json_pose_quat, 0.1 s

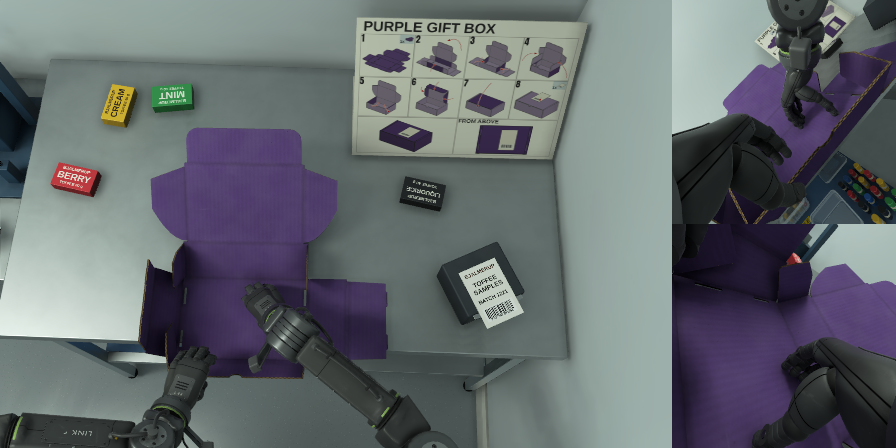R 606 -34 864, 1 0 -100, 76 64 1, 70, tips 12 -3 104, 18 80 105, 3 79 104, -11 81 102, -23 81 89. L 487 50 920, 28 -6 -96, -93 22 -29, 30, tips 13 -18 105, 17 -61 105, 3 -60 105, -11 -62 102, -23 -63 92. Base. Camera 325 -182 2160, 34 1 -94, 5 -100 1
{"right": {"position": [0.606, -0.034, 0.864], "rotation": [0.003, 0.422, 0.907, 0.004], "gripper": 0.070, "thumb": [0.012, -0.003, 0.104], "index": [0.018, 0.080, 0.105], "middle": [0.003, 0.079, 0.104], "ring": [-0.011, 0.081, 0.102], "little": [-0.023, 0.081, 0.089]}, "left": {"position": [0.487, 0.050, 0.920], "rotation": [0.091, -0.616, 0.775, -0.114], "gripper": 0.030, "thumb": [0.013, -0.018, 0.105], "index": [0.017, -0.061, 0.105], "middle": [0.003, -0.060, 0.105], "ring": [-0.011, -0.062, 0.102], "little": [-0.023, -0.063, 0.092]}, "base": [0.000, 0.000, 0.000]}

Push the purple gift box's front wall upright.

{"right": {"position": [0.606, -0.035, 0.853], "rotation": [0.000, 0.422, 0.907, -0.001], "gripper": 0.069, "thumb": [0.012, -0.001, 0.105], "index": [0.017, 0.080, 0.106], "middle": [0.003, 0.080, 0.105], "little": [-0.024, 0.081, 0.089]}, "left": {"position": [0.501, 0.050, 0.901], "rotation": [0.080, -0.624, 0.771, -0.100], "ring": [-0.011, -0.061, 0.102], "little": [-0.023, -0.064, 0.092]}}
